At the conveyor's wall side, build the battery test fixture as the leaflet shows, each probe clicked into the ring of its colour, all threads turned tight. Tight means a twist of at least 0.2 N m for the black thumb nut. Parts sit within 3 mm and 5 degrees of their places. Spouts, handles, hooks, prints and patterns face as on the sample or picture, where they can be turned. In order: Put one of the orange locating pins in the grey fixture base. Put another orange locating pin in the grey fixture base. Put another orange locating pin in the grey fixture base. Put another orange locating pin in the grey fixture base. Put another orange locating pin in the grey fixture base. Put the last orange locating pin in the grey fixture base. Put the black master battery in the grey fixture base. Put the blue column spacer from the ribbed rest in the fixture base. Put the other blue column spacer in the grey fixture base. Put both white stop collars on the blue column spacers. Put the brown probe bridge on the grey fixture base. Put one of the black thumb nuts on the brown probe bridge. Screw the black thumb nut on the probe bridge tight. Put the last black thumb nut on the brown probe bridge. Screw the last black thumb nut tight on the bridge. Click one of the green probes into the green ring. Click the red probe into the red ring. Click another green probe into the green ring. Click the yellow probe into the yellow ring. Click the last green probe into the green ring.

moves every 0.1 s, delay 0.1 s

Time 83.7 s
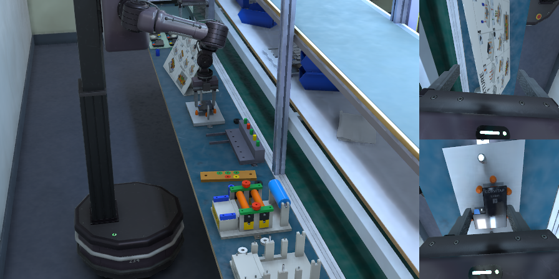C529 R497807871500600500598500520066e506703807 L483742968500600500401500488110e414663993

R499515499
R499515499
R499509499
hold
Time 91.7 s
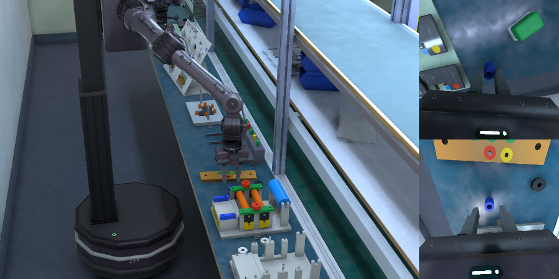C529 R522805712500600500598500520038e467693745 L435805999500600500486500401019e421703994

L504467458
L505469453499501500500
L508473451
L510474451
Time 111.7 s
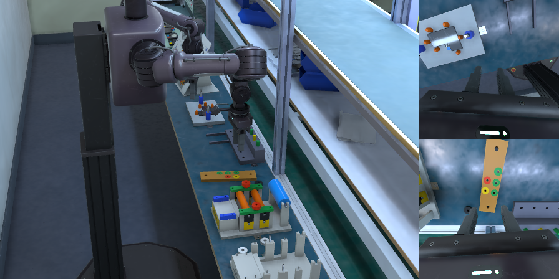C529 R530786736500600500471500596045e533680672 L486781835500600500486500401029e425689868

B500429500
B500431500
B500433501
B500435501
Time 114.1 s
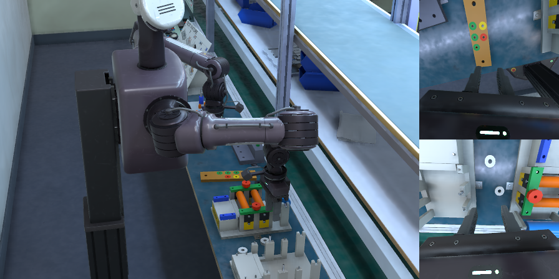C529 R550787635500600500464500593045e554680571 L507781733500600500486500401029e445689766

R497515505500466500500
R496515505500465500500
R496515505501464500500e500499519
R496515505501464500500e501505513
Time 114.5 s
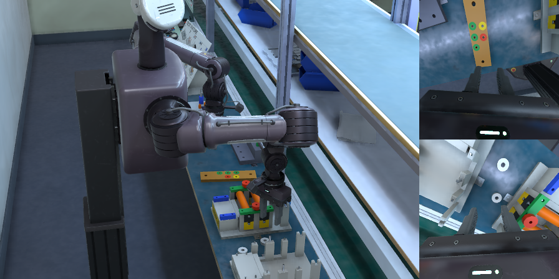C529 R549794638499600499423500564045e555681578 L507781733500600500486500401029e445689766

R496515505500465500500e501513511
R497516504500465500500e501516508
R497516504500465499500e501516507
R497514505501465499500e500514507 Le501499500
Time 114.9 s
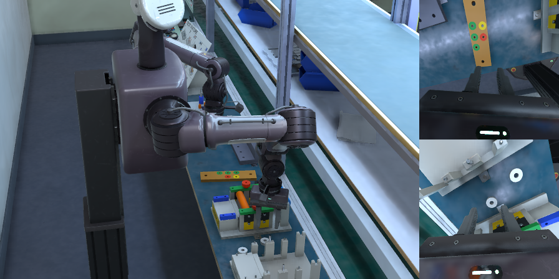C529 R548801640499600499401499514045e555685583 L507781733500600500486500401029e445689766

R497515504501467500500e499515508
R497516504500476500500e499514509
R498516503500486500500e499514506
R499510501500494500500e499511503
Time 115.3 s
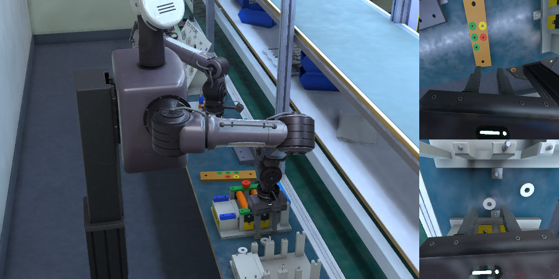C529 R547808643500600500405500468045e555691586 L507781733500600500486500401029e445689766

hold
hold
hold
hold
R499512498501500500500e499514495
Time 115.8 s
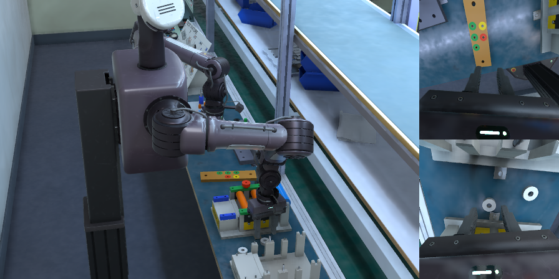C529 R547811643500600499407500463045e555694587 L507781733500600500486500401029e445689766

R500522497501500500460e497525496
R500518497500500500460
R500508499500500500460
R499503499500500500460
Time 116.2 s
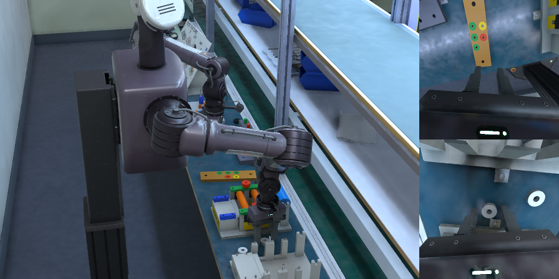C529 R547817643500600500407500463042e554700586 L507781733500600500486500401029e445689766

R499500499500500500471
hold
hold
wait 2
R499492499
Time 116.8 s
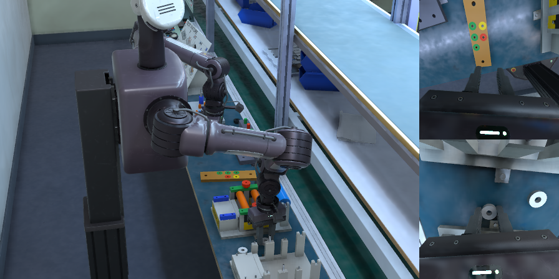C529 R547818643500600500407500463027e554701586 L507781733500600500486500401029e445689766

R499482498 L500499497500501500516
R499469493500503499500 L502500486500504500500
R498459486500506500500 L504501473500507500500
R499456476500511500500 L507501460500511500500
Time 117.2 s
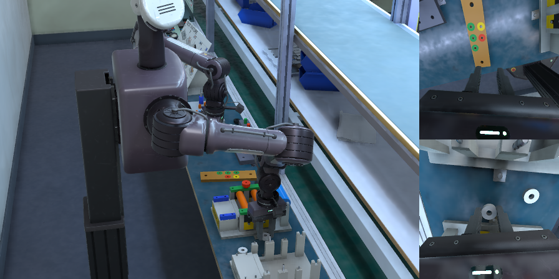C529 R547810642500600500406500465027e555696583 L508782731500600500483500401029e448689766

R499459469500515500500 L509502451500514500500
R498466465500517500500 L511503447500515500500
R497473464500517501500 L510503447500515500500e570494486
R497481465500517500500 L510503448500516500500e570495478
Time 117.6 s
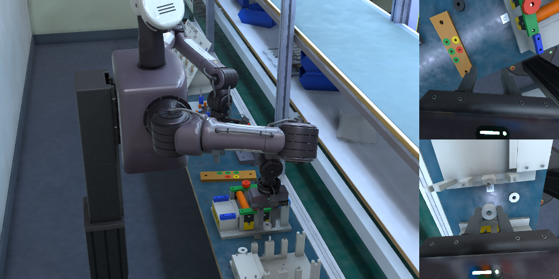C529 R546793630500600500401500485027e554686566 L512783711500600500464500407045e471686766

R497488466500518500500 L510502449500516499500e566500472
R497493465499518500500 L510502448500515499500e562502465
R498495464500518500500 L510503447500515500500
R497497464500518500500 L510504448500515500500
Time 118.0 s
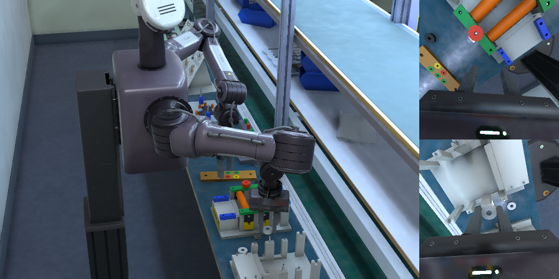C529 R546787615500600500401500512027e548683549 L517784689500600500443500418045e500685753

R497497464500519500500 L509503448499515500500
R497496464500518500500e475498467 L510502448499516500500
R497495464500518500500 L510503449500516500500
R497496465499518500500 L509505450500515500500
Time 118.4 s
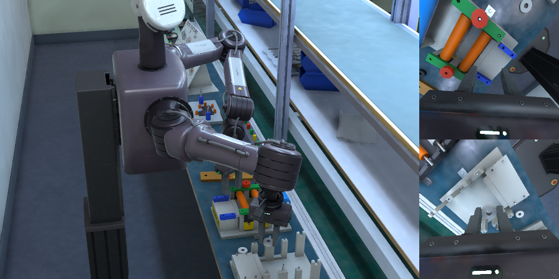C529 R545785598500600501408500539027e537683533 L521786666500600500426500433045e520688733

R497496465499518500500 L509508451499515500500
R497496465500518500500 L509518456499514499500
R497496465500518500500 L507528463500511499500
R497496466499518500500 L504528474500508499500
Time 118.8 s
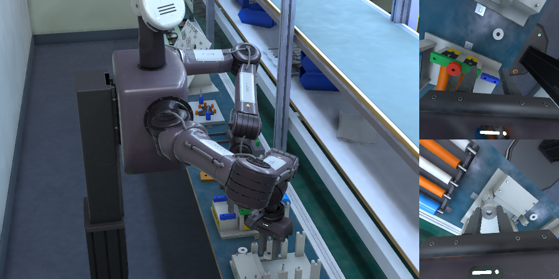C529 R544784582500600501423500563027e522684519 L526791644500600500413500451045e530693711

R498496467499518500500 L503523483499506500500
R498496470500516500500 L502521489499504500500
R497496475500513500500 L502521489499504499500
R498497485499508500500 L502522490500503499500
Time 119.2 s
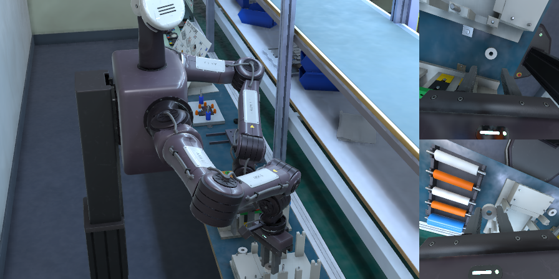C529 R543782568500600501442499582027e505688510 L528802634499600500408499460045e531700700

R499499495 L501522493
L500514497500501500500
hold
hold
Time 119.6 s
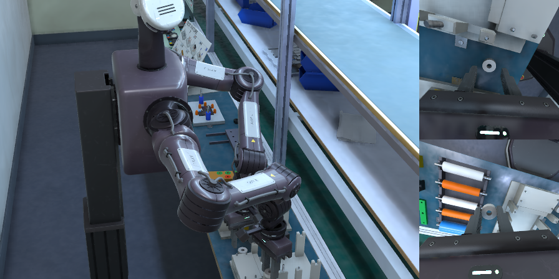C529 R543782563500600500448500585027e500689509 L529811631500600501407500463045e531705695

hold
hold
hold
hold
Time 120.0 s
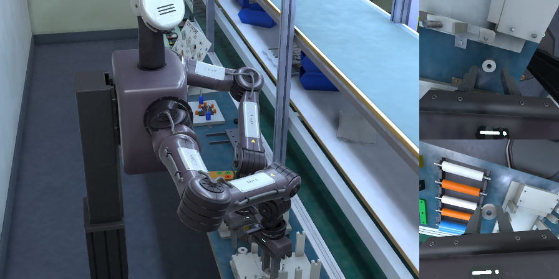C529 R543782563500600500448500585027e500689509 L528811631500600500407500464045e531705695

R499498501
hold
R499499501
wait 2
R499499501 L499512500e499504496
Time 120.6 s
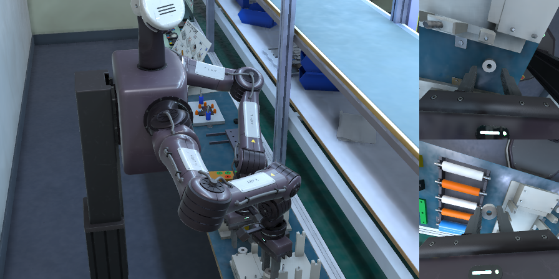C529 R543782564500600500448500585027e500689509 L529811631500600500407500464045e531705695

L499522500499500500460e498510493
L499517500499500500460
L499507500500500500460
L499502500
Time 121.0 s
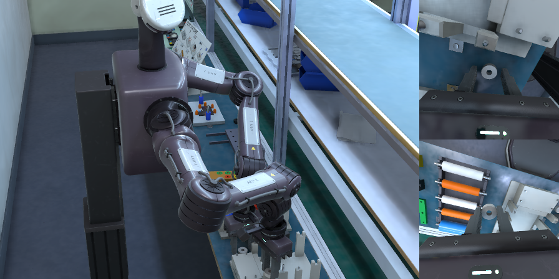C529 R543782564500600500448500585027e500689509 L529818631500600500407500464045e530708693

L499500501500500500460
L499500501500500500471
hold
hold
hold
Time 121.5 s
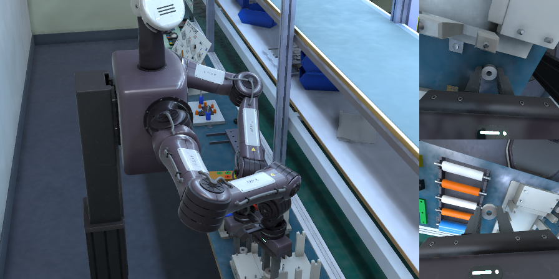C529 R543782564500600500448500585027e500689509 L529818631500600500407500463027e530708693

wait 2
L499497501
L499491501
L499478503
L500466506
L502459512
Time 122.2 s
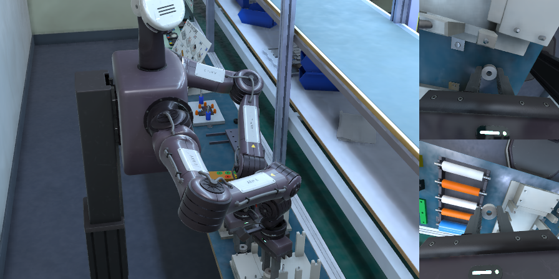C529 R543782564500600500448500585027e500689509 L529813631500600500407500464027e530705694

L503456519
L504458526
L504463532500500500500
L505472539
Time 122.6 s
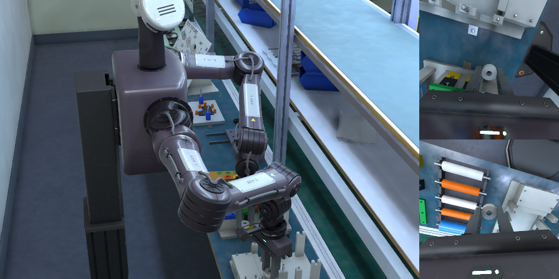C529 R543782564500600500448500585027e500689509 L530795639500600500407500464027e531694705

L507482544
L507490547
L507496546
L506499539
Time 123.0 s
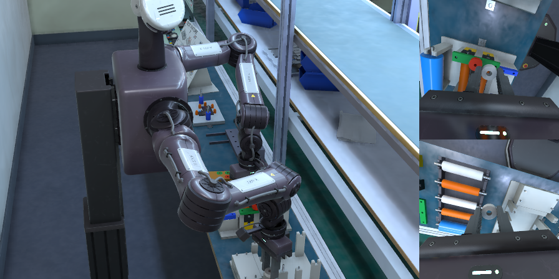C529 R543782564500600500448500585027e500689509 L533786657500600500407500464027e525686724

L504499529
L501499515
hold
hold
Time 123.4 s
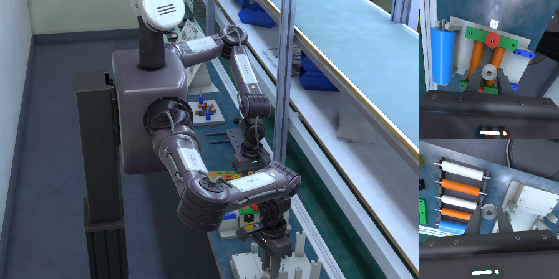C529 R543782564500600500448500585027e500689509 L536786670500600500407500464027e519684734

hold
hold
hold
L499499502
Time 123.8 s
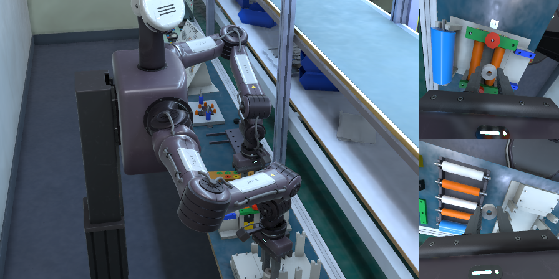C529 R543782564500600500448500585027e500689509 L536786670500600500407500464027e520684734

L499500502
L499500502
hold
hold
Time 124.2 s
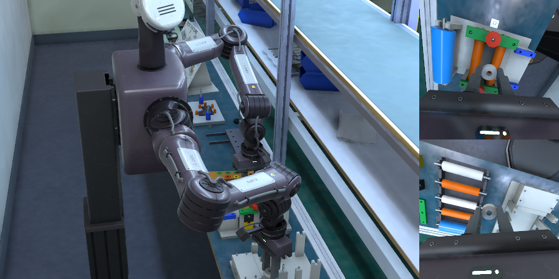C529 R543782564500600500448500585027e500689509 L536786670500600500407500464027e519684734

hold
B500501500
B500504500
B500510500
B500516500
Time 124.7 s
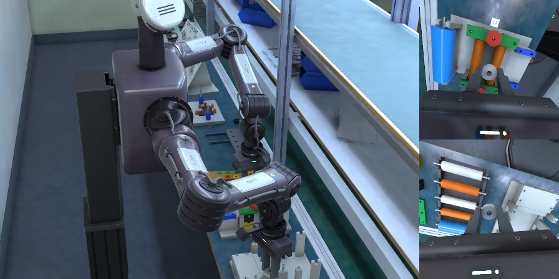C529 R543782564500600500448500585027e500689510 L536786671500600500407500464027e519684735

B500521500
B500526500
B500531500
B500535500
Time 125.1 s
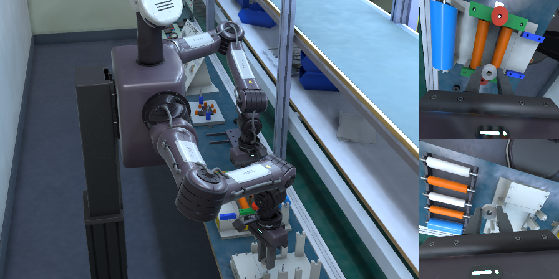C529 R541782575500600500448500585027e499689518 L533786681500600500407500464027e517684744

B501539500
B501544500
B500548500
B500552500
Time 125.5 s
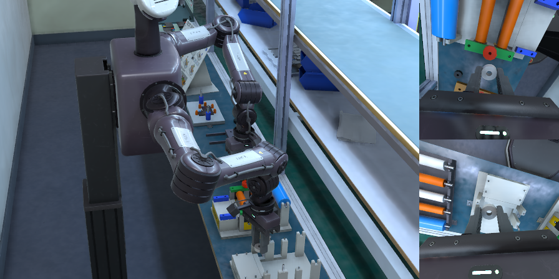C529 R537782592500600500448500585027e495689535 L530786699500600500407500464027e514684761

B500555500
B501559500
B501562500
B500564500
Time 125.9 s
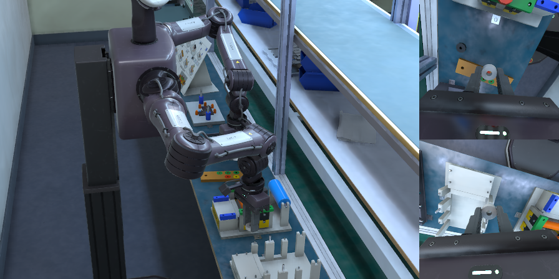C529 R532782617500600500448500585027e490689559 L525786723500600500407500464027e509684784

B500566500
L498499500 B501569500
B501571499
B500572500
